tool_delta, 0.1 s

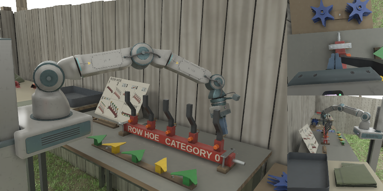R 371 398 1075, 22 95 -23, -65 -4 -76, 1. Base. Camera 552, 0 22 98, 100 -2 0

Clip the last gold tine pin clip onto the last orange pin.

R499500505500500500499 B500500500
